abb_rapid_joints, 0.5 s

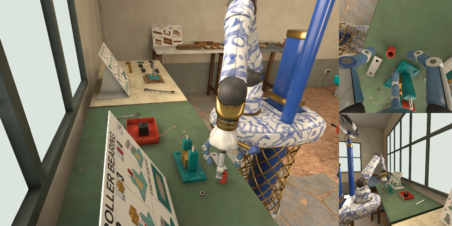R joints -31 32 25 105 -17 47 64, 347 352 63, -1 1 -100, 100 0 -1, 73, tips 0 -58 147, 33 19 147, -33 19 146. Torso joints 532. Base. Camera 624 802 508, -21 -86 -46, -97 22 2
MoveAbsJ [-31.2,31.9,24.7,105.0,-16.6,46.8,64.0], vmax, fine, tool0;
g_MoveTo 73.1;
Set_thumb [0.0,-58.5,146.9];
Set_index [32.5,18.6,146.8];
Set_middle [-32.7,18.9,146.1];
Set_torso [531.8];
Set_base [0.0,0.0,0.0];

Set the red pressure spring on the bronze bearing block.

MoveAbsJ [-32.4,34.8,23.2,105.9,-18.2,43.0,65.3], vmax, fine, tool0;
g_MoveTo 72.9;
Set_thumb [0.0,-59.2,146.9];
Set_index [32.5,18.4,146.9];
Set_middle [-32.6,18.8,146.1];
Set_base [0.1,0.1,0.0];
